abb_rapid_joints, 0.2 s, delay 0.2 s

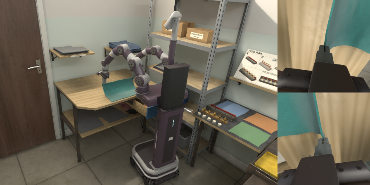R joints -24 47 3 75 -3 46 -75, 551 20 928, 14 3 -99, 97 18 14, 2. L joints 26 34 10 91 4 36 -109, 490 388 928, 15 3 -99, -97 -18 -15, 3. Torso joints 674. Base. Camera -1320 1018 1744, 78 -45 -43, -47 -88 6
T_ROB_R: MoveAbsJ [-23.8,47.0,3.4,75.3,-2.5,46.3,-74.9], vmax, fine, tool0;
T_ROB_R: g_MoveTo 2.1;
T_ROB_L: MoveAbsJ [26.0,34.1,9.9,91.5,4.0,36.2,-108.6], vmax, fine, tool0;
T_ROB_L: g_MoveTo 2.7;
Set_torso [674.3];
Set_base [0.0,0.0,0.0];

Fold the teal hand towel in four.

T_ROB_R: MoveAbsJ [-24.5,43.3,5.2,80.4,-2.1,44.9,-74.4], vmax, fine, tool0;
T_ROB_R: g_MoveTo 0.6;
T_ROB_L: MoveAbsJ [26.7,31.1,11.2,95.4,2.9,35.7,-108.5], vmax, fine, tool0;
T_ROB_L: g_MoveTo 0.6;
Set_base [-0.1,0.1,0.0];
